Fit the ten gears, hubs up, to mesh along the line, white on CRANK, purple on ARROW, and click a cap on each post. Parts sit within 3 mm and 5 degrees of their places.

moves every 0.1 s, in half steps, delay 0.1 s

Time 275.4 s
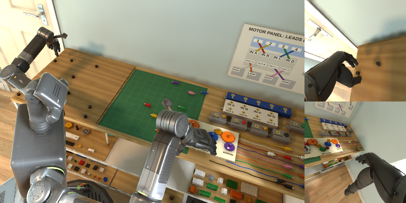C546 R544683370500600500597500526096t515488623i521606624m504606625r487607622l472604602e493676302 L351743590500600500521500402036t515479624i524428625m506428625r490460566l479461559e330714494

L474548507
L489538502
L496526500
L498518499
L501512498
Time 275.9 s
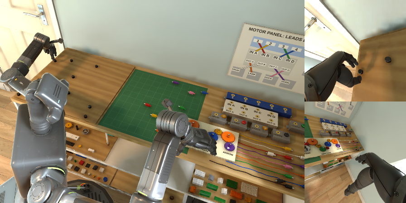C546 R544683370500600500597500526096t515488623i521606624m504606625r487607622l472604602e493676302 L345753592500600500521500402036t515479624i524428625m506428625r490460566l479461559e330718493

L501508498
hold
hold
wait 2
L504496498
L505496496
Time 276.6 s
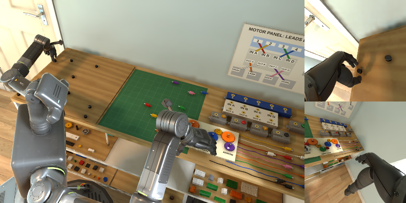C546 R544683370500600500597500526096t515488623i521606624m504606625r487607622l472604602e493676302 L345755592500600500521500402036t515479624i524428625m506428625r490460566l479461559e330718492

hold
hold
hold
L503508499t500496500i500505500m500505500
L504516500t500490500i500510500m500511500
L503520502t500489500i500512500m500512500
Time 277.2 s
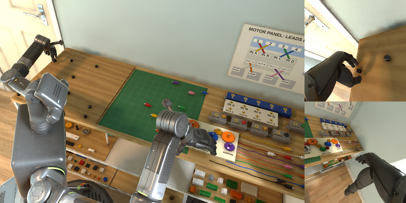C546 R544683370500600500597500526096t515488623i521606624m504606625r487607622l472604602e493676302 L346756592500600500521500402031t515477624i524431625m506430626r490460566l479461559e330719492

L502516501t500491500i500505500m500506500
Lt500497500i500504500m500504500
hold
Lt500498499i500502499m500503499r500500499
Lt500493498i499504499m500504498r500500497l500500498
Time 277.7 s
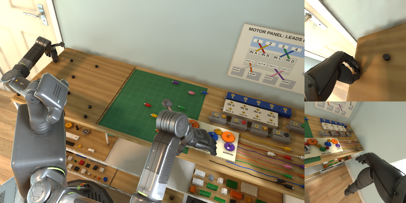C546 R544683370500600500597500526096t515488623i521606624m504606625r487607622l472604602e493676302 L346759592500600500521500402013t515468624i524440626m506440626r490460566l479461559e331720492

Li499503499l501500497
Lt500492498i499503499r500500497
Li500503499m500504499r500500497l501499498
L501500498r500500497l500500498
Lr500500497l500500498
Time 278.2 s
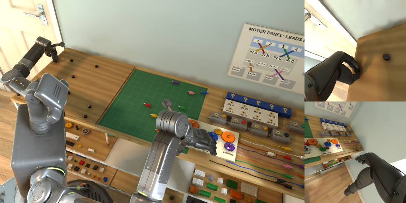C546 R544683370500600500597500526096t515488623i521606624m504606625r487607622l472604602e493676302 L346759592500600500521500402011t515467624i524441625m506441625r490460561l479460555e331720492

Lr500500497l500500498
hold
Lr500499498l500499498
hold
hold
Lr499499499l500499499
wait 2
Lr500499499l500500499
hold
L499498497
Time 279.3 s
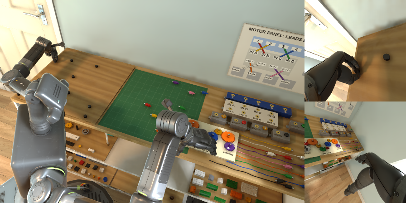C546 R544683370500600500597500526096t515488623i521606624m504606625r487607622l472604602e493676302 L346759592500600500521500402011t515467624i524441625m506441625r490458556l478458551e331720492

L499488497
L502470497
L510440495500504500500
L525418490500510500500
L551414480500516500500
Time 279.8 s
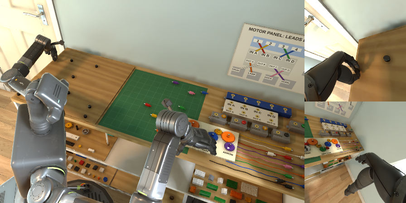C546 R544683370500600500597500526096t515488623i521606624m504606625r487607622l472604602e493676302 L347752592500600500519500402011t515467624i524441625m506441626r490458556l478458551e330716493

L578428471500518500500
L598456465500520500500e506498509
L612480462500522500500
L618494459500522500500
L618498456500524500500
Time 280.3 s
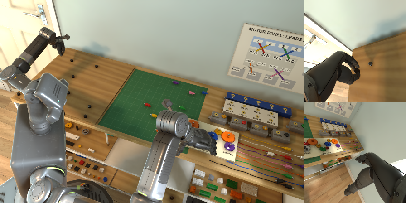C546 R544683370500600500596500526096t515488623i521606624m504606625r487607622l472604602e493676302 L368740584500600500503500400011t515467624i524441625m506441626r490458556l478458551e331714495

L615498457500524500500
L616498455500526500500e521500523
L614498454498526499500e523502524
L613498453498528499500t501493498m500505497r500499499e526500526
L611498452500528500500e530492531
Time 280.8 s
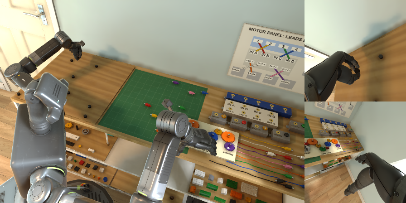C546 R544683370500600500597500526096t515488623i521606624m504606625r487607622l472604602e493676302 L397740574500600500482500402011t515467624i524441625m506441626r490458556l478458551e336713500

L614498451500528500500e534490533
L612494450501530498500e540490535
L610500446498530499500
L611498445498530499500
L612496443500530500500
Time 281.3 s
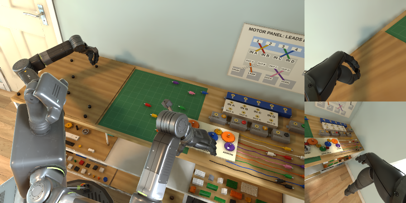C546 R544684370500600500597500526096t515488623i521606624m504606625r487607622l472604602e493676302 L424740562500600500459500409011t516467624i524441625m507441625r490457556l478458551e346711509

L607498440500532500500
L605496439500532500500
L603496438501530498500
L604498436501530498500
L601498434498530499500
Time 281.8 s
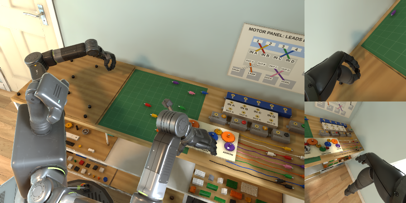C546 R544683370500600500597500526096t515488623i521606624m504606625r487607622l472604602e493676302 L451740548500600500436500423011t516467624i524441625m507441625r490457556l478458551e360706517

L602496432498532499500
L601496429500532500500
L598496427501530498500m499504499
L597496424501530498500
L594498422500530500500e586476514
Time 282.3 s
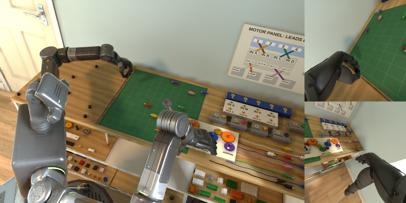C546 R544683370500600500597500526096t515488623i521606624m504606625r487607622l472604602e493676302 L476740532500600500418500442011t516467624i524441625m506441625r490457556l478458551e380701523

L592496421500530500500e587476508
L591496420499528497500e591472503
L591498420499528497500e592482497
L592496418501526498500e595484492
L589496415500526500500e599484485
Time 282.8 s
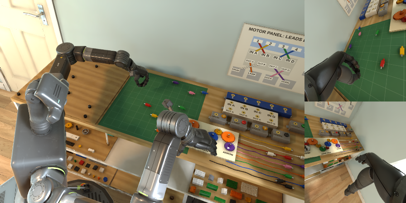C546 R544684370500600500597500526096t515488623i521606624m504606625r487607622l472604602e493676302 L499740513500600500407500464010t516467624i524441625m506441625r490457555l478458551e402696524

L588498413500526500500
L585498414500524500500
L583498413499522497500
L584496411499522497500
L582496412501522498500e594492455
